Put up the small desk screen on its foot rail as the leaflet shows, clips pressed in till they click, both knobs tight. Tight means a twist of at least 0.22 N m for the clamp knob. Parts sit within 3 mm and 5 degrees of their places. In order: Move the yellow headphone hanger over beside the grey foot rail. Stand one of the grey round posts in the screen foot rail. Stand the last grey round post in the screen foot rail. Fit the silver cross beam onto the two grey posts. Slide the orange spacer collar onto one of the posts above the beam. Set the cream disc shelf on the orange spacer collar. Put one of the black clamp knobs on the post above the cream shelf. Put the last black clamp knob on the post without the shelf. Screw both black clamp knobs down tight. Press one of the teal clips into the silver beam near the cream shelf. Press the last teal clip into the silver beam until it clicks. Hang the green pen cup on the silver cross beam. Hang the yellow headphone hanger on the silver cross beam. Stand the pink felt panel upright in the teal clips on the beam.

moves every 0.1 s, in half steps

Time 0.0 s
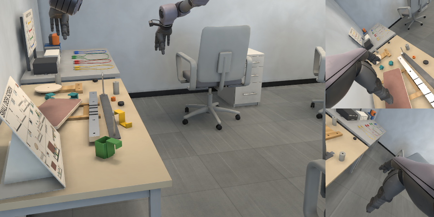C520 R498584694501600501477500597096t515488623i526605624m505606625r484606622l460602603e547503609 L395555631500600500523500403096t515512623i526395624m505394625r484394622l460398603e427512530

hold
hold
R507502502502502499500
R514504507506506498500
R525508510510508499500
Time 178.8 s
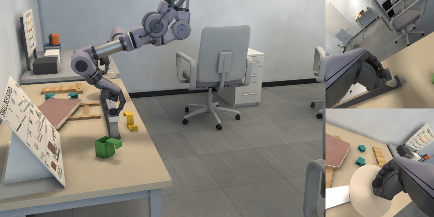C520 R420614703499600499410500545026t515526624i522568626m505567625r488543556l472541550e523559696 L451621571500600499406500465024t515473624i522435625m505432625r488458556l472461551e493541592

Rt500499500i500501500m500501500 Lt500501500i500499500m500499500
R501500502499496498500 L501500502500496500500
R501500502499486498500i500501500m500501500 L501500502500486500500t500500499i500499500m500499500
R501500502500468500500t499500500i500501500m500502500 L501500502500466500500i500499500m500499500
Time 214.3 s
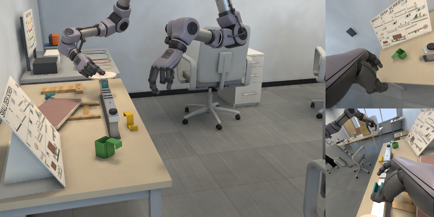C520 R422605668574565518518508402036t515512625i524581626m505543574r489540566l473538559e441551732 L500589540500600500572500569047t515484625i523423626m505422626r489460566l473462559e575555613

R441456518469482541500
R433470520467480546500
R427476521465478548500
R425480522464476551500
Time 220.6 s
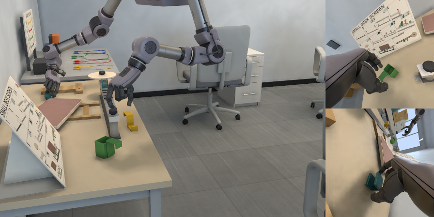C520 R348643693461583459562490422036t515512625i524581626m505543574r489540566l473538559e415558731 L463604541500600500584500555047t515484625i523423626m505422626r489460566l473462559e550570599

hold
hold
hold
R501502502t501502500i500497500
R500504500t500504500i499495500
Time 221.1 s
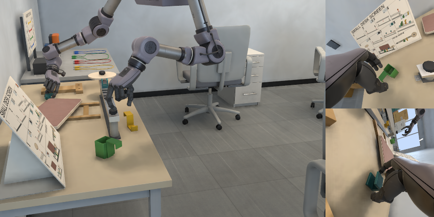C520 R348644693461583459562490422035t515512625i524580626m505543574r489540566l473538559e414558731 L463604541500600500584500555047t515484625i523423626m505422626r489460566l473462559e550570599

Rt500504500
Rt500504500i500495500
R500500500t500504500i499494500
Rt500504500i499494500
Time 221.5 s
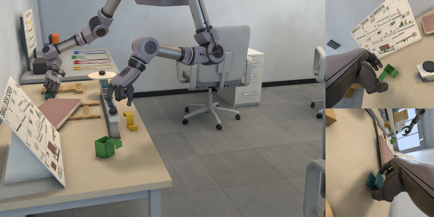C520 R348644693461583459562490422027t515517625i523574626m505543574r489540566l473538559e414558731 L463604541500600500584500555047t515484625i523423626m505422626r489460566l473462559e550570599

Rt500504500i499494500
Rt500505500i499494500
Rt500507499i499492498
Rt502520495i499480493m500500497r500500497l500500498
Rt503533490i497469487
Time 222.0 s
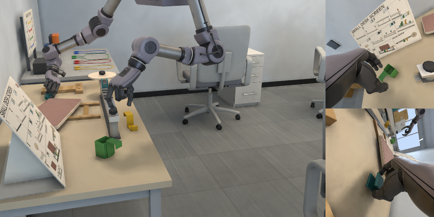C520 R348644693461583459562490422022t514519625i522568626m505543573r489540565l473538559e414558731 L463604541500600500584500555047t515484625i523423626m505422626r489460566l473462559e550570599

R500500500t504536488i497468486m500500497r500500497l500500497
Rt506537487i497466485m500500497r500500497
Rm500500497l500500498
R500498500t509536488m500500497r500500497l500500498
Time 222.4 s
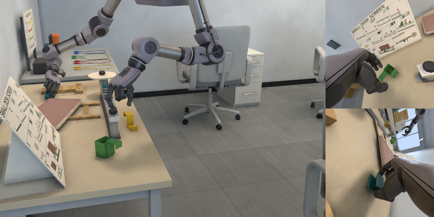C520 R348644693461583459562490422019t511522624i522568625m505543569r489540561l473538556e414558731 L463604541500600500584500555047t515484625i523423626m505422626r489460566l473462559e550570599

R500490500t510535488m500500497r500501497l500500498
R500478500
R501458502m500500497r500501497l500501498
R499436502
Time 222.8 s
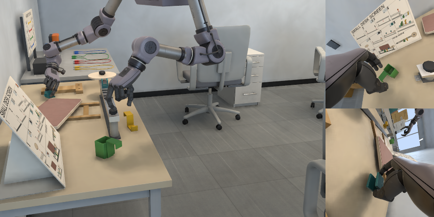C520 R348639693461583460562491422020t513521624i522568626m505543566r488541558l473538554e417558736 L463604541500600500584500555047t515484625i523423626m505422626r489460566l473462559e550570599

R498414501
R500398500500500500500m500501498r500501499l500501498
R505390497501500498500
R515396494502502493500
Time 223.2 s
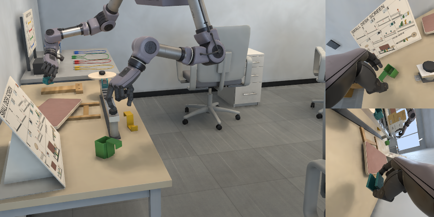C520 R348619693462584461561491421020t513521624i522568626m505544563r488542556l472539551e421551751 L463604541500600500584500555047t515484625i523423626m505422626r489460566l473462559e550570599

R530412488506504484500
R547434483510508475500
R568456476513514463500
R581476470517518456500
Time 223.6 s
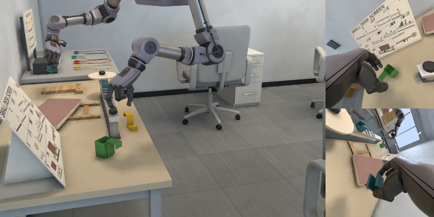C520 R358604690475592470554487417021t513521624i522568626m505544563r488543556l472539551e423543762 L463604541500600500584500555047t515484625i523423626m505422626r489460566l473462559e550570599

R591488468522520449500t509536487i497465484l500501500
R599494466523520446500
R600498465525520444500
R600500465525522444500
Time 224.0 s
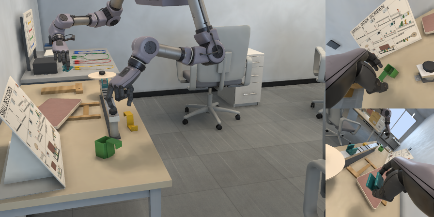C520 R380603683508599487536485408021t515521624i522568626m505544563r488543556l472540551e428548759 L463604541500600500584500555047t515484625i523423626m505422626r489460566l473462559e550571599

R598500464525522444500
R599502466525522444500
R599502466525520444500
R601504467525520444500
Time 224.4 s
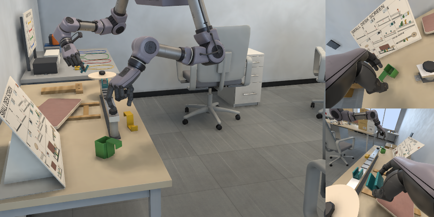C520 R402603676546589499515491402021t515521624i522568626m505544563r488543556l472540551e436559751 L463604541500600500584500555047t515484625i523423626m505422626r489460566l473462559e550571599

R597504468523520446500
R592504472524520450500
R581502477519518456500
R565502481516514465500
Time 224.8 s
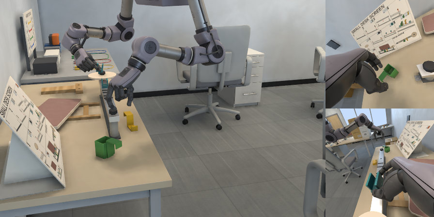C520 R423603670575567503500505400021t515521624i522568626m505544563r488543556l472540551e448566743 L463604541500600500584500555047t515484625i523423626m505422626r489460566l473462559e550571599

R542502487510508477500
R527502491507506486500
R511500495504502493500
R502500499501500498500
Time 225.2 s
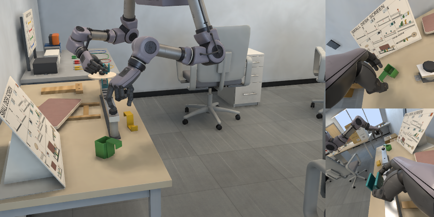C520 R430603668582557503497511401021t515521624i522568626m505544563r488543556l472540551e453568740 L463604541500600500584500555047t515484625i523423626m505422626r489460566l473462559e550570599

hold
hold
B500501501
B503507504
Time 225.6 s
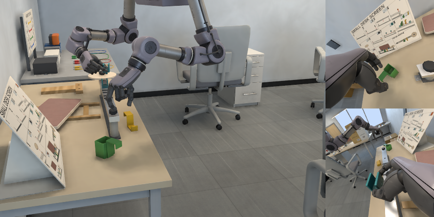C520 R430603668583556504497511401021t515521624i522568626m505544563r488543556l472540551e453568740 L463604541500600500584500555047t515484625i523423626m505422626r489460566l473462559e550570599

B509518511
B515532518
B519543524
B523551529
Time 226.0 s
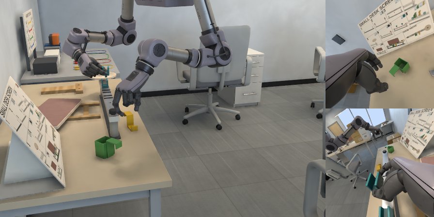C520 R432603649582556508503511401021t515521624i522568626m505544563r488543556l472540551e452568725 L473604524500600500580500559047t515484625i523423626m505422626r489460566l473462559e555570589

B525556532
B525557533
B523554531
R502500501 B520546526
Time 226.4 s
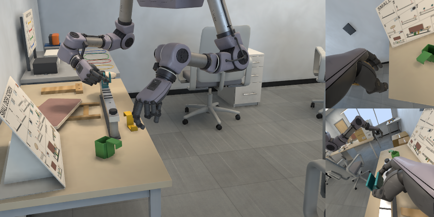C520 R439603617581556516512510401021t515521624i522568626m505544563r488543556l472540551e451568695 L491604496500600500575500567047t515484625i523423626m505422626r489460566l473462559e567570569

B516534520
B511522513
B505509506
hold
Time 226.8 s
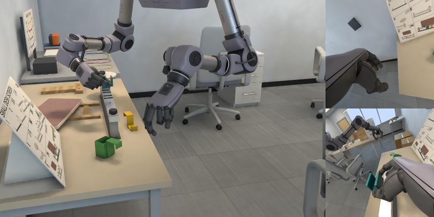C520 R442603606580556519515511402021t515521624i522568626m505544563r488543556l472540551e451568681 L498604487500600500572500569047t515484625i523423626m505422626r489460566l473462559e572570560

hold
hold
hold
hold
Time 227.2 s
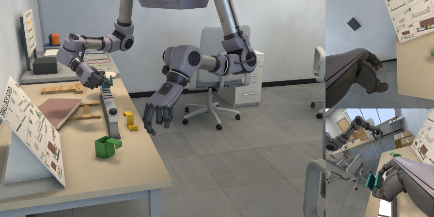C520 R441603607580556518515511402021t515521624i522568626m505544563r488543556l472540551e451568682 L497604488500600500572500569047t515484625i523423626m505422626r489460566l473462559e572570561

hold
R500508500
R500518500
R500530500
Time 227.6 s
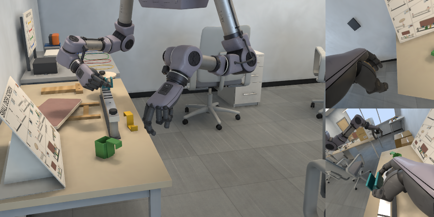C520 R441605607580556518515511402021t515521624i522568626m505544563r488543556l472540551e452569681 L497604488500600500572500569047t515484625i523423626m505422626r489460566l473462559e572570560

R500538500
R500540500500502500500
R500540500
R500532500
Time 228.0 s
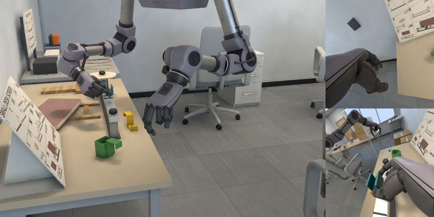C520 R441614607581556518514511402021t515521624i522568626m505544563r488543556l472540551e454570678 L497604488500600500572500569047t515484625i523423626m505422626r489460566l473462559e572570560

R500522500
R498512501
hold
hold
hold
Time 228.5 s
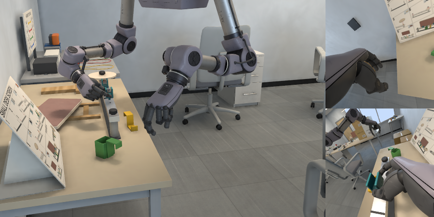C520 R441616607581556518514511402021t515521624i522568626m505544563r488543556l472540551e455571676 L497604488500600500572500569047t515484625i523423626m505422626r489460566l473462559e572570560

hold
R502504499
R501510498
R501514498502502499500
R501514498
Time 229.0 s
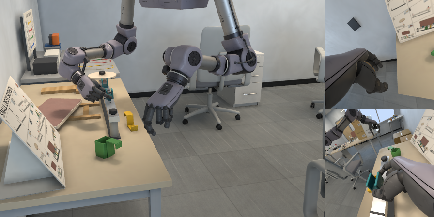C520 R441617607581556518514511402021t515521624i522568626m505544563r488543556l472540551e455571675 L497604488500600500572500569047t515484625i523423626m505422626r489460566l473462559e572570560

R500514500t505536487i497466484
R500512500501500502500
R500508500
R500506500
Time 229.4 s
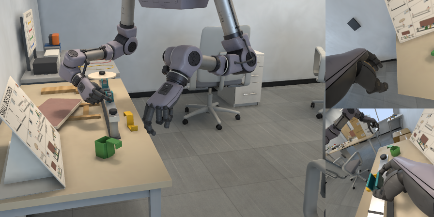C520 R441620607581556518513512402020t513521624i522568625m505544563r488543556l472540551e456572674 L497604488500600500572500569047t515484625i523423626m505422626r489460566l473462559e572570560

R499504498
hold
Rt508536487
hold
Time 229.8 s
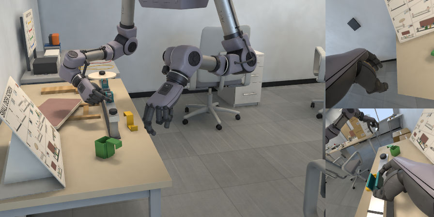C520 R441621607581556518513512402021t513521624i522568625m505544563r488543556l472540551e456572674 L497604488500600500572500569047t515484625i523423626m505422626r489460566l473462559e572570560

hold
R500502500502502499500
R500506500
R502512499499500498500
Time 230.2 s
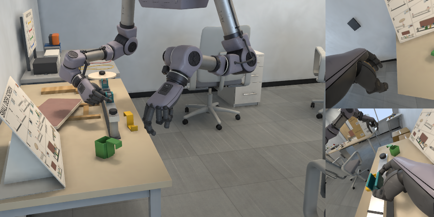C520 R441621607581556518512513402021t514521624i522568625m505544563r488543556l472540551e456572673 L497604488500600500572500569047t515484625i523423626m505422626r489460566l473462559e572570560

R502514499495498497500
R499514498489494497500
R500516500485490498500
R502518499487490497500
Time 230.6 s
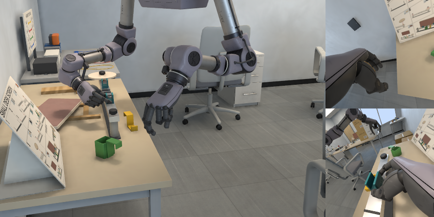C520 R441623606581555517517506402021t519520625i522568625m505544563r488543556l472540551e455572671 L497604488500600500572500569047t515484625i523423626m505422626r489460566l473462559e572570560

R502518501491494498500t500537487i497466485
hold
R504514501498500501500
hold
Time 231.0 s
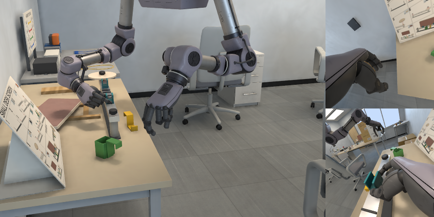C520 R441624606582555517520501402022t521520625i522568625m505544563r488543556l472540551e454573670 L497605488500600500572500569047t515484625i523423626m505422626r489460566l473462559e572570561

hold
Rt497534489i497469487m500501500
R504512501501502504500t497529492i498474490
R505506503507506504500t496525493i498477492
R505502503514510505500t496522495i499480494
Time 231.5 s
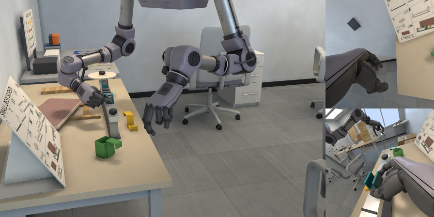C520 R441624606582555518520502402022t521519625i522568625m505545563r488543556l472540551e454573670 L497605488500600500572500569047t515484625i523423626m505422626r489460566l473462559e572571560

R503498503518512504500t497521495i499482494
R502494501516512504500t499519496i499483495
R502496501511508503500t502518496i499484495
Rt504517497i499484496
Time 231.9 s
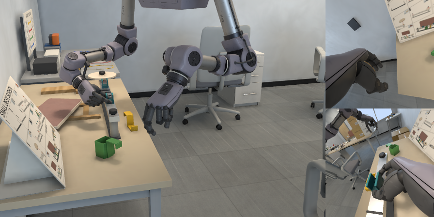C520 R441622606581555517512513402023t514519624i522568625m505545563r488543556l472540551e456572673 L497604488500600500572500569047t515484625i523423626m505422626r489460566l473462559e572571560

Rt506516497i499485496
hold
Rt506516497
R500498500t507516497
R500496500
hold
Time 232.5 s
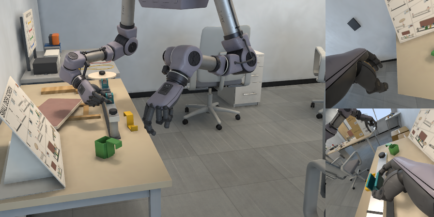C520 R441622606581555517511514402023t516519624i522568626m505545563r488543556l472540551e456572673 L497604488500600500572500569047t515484625i523423626m505422626r489460566l473462559e572570560

Rt507516497
hold
Rt501510498
hold
R501498502
hold
R501498502
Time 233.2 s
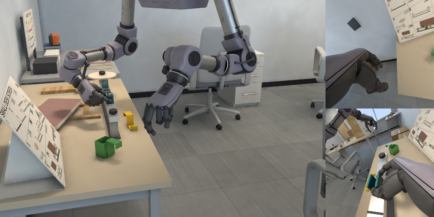C520 R441622606581555517511515402018t520524624i522568626m505545563r488543556l472540551e456572673 L497604488500600500572500569047t515484625i523423626m505422626r489460566l473462559e572570560

R501498502
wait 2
Rt503513498i498481494
Rt504523493i498471488m500499501r500500501l500500501
R501498502t504531489i497465483
R501496502
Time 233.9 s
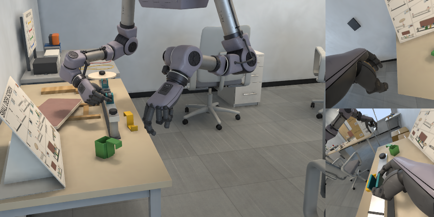C520 R442621606582555517511514402013t518525624i522563624m505544564r488543557l472540552e456572674 L498604488500600500572500569047t515484625i523423626m505422626r489460566l473462559e572570560

R498492501501498502500t501532488i498471486m500500499r500500499l500500499
R500486500t501532488
R499482498502496499500
R499484498t502527490i498472486r500501500
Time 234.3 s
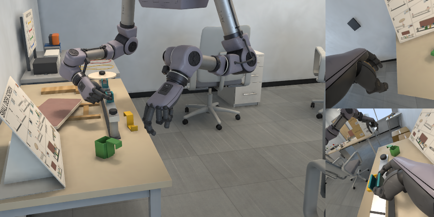C520 R442619607581556518512514402012t516527623i522564625m505545563r488543556l472540551e456572674 L497604488500600500572500569047t515484625i523423626m505422626r489460566l473462559e572570560

R499488496500498500500
R499492496t503530488i498469484
R499496498
hold
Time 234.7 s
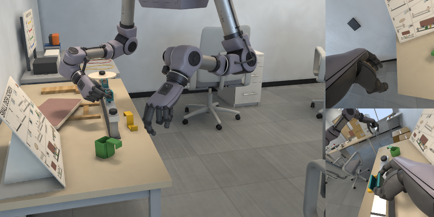C520 R441617606581556518513514402012t515527623i522564625m505545563r488543556l472540551e456572674 L497604488500600500572500569047t515484625i523423626m505422626r489460566l473462559e572570560

hold
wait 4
R501500502
hold
hold
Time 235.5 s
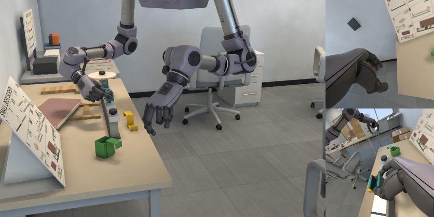C520 R442617606581556519513514402012t514527623i522564625m505545563r488543556l472540551e456572675 L497604488500600500572500569047t515484625i523423626m505422626r489460566l473462559e572570560

hold
R499498502501506498500
R499498504503512497500
R500504506501510498500
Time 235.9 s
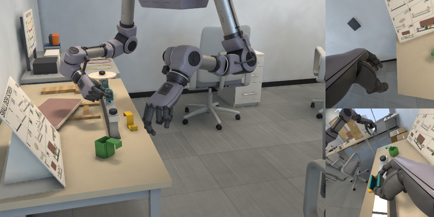C520 R441617607582555515508515402012t514527623i522564625m505545563r488543556l472540551e456571677 L497604488500600500572500569047t515484625i523423626m505422626r489460566l473462559e572570560

R502508501499506498500
R502510499
R500508500
hold
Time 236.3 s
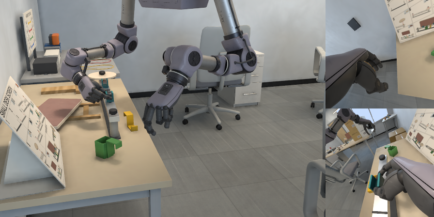C520 R442619607583554514506515401012t514527623i522564625m505545563r488543556l472540551e456571678 L497604488500600500572500569047t515484625i523423626m505422626r489460566l473462559e572570560

hold
hold
R500504500
R500506500
R499510498496498499500
